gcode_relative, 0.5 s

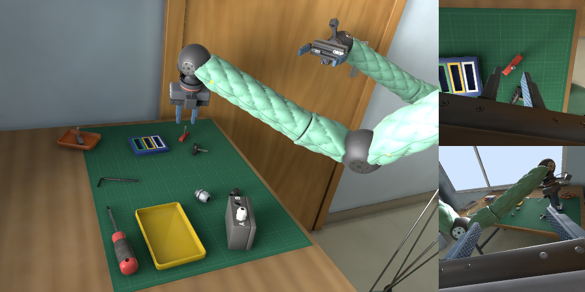R 634 -123 1049, 9 99 -7, 100 -9 0, 110. L 886 224 856, 17 -19 -97, -75 -66 0, 34. Camera 339 1066 1372, 38 -77 -51, -85 -51 13

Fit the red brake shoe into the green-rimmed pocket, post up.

T1 G91 G1 X0.2 Y0.4 Z-0.1
T2 G91 G1 X4.9 Y-7.8 Z-33.6
